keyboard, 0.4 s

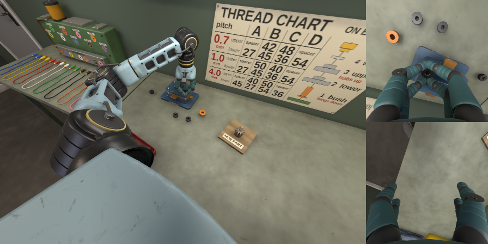R 406 244 -36, -1 100 -1, -4 1 100, 112, tips 19 -66 131, 19 66 131, -19 66 131, -19 -66 131. L 12 426 510, 0 100 0, -99 0 11, 0, tips 19 5 130, 19 -3 130, -19 -6 130, -19 6 131. Base. Head 47 52. Camera 514, 0 79 61, 100 0 0

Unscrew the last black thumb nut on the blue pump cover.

L> q3 z12 thumb 0 6 2 index 0 -10 3 middle 0 -8 2 ring 0 11 2
